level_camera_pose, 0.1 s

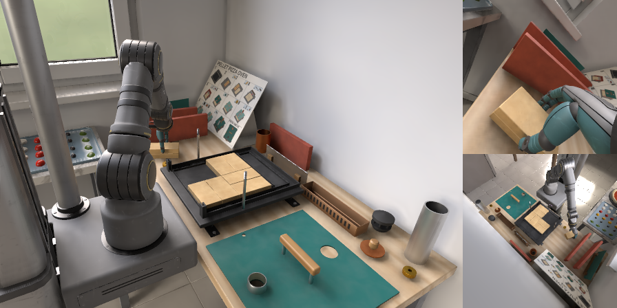R -240 561 1076, 0 100 1, -10 -1 99, 59, tips 12 4 104, 18 75 105, 4 76 105. Base. Camera 601, 2 48 88, 100 -4 0
R440640519500600501490499599059t500500500i500500500m500500500 B500500500

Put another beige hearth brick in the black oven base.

R440640519500600500490500599039t500505500i499494500m500495500
